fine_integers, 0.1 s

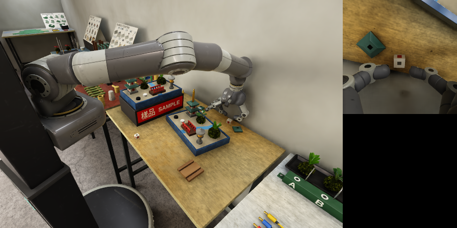R 641 -442 42, 11 -1 -99, 12 99 1, 34, tips 0 -30 158, 30 125 157, 0 27 160, -30 124 157. Base. Camera -175 -585 581, 70 44 -56, 54 -84 0
64139,-44155,4204,1893,30278,-3,3369,0,-2993,15777,3034,12462,15682,0,2707,16037,-3034,12436,15712,0,0,0

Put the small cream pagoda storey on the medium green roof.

64472,-44162,3110,1670,30169,-69,3372,0,-2983,15737,3034,12442,15732,0,2680,16055,-3034,12517,15667,3,-1,-3
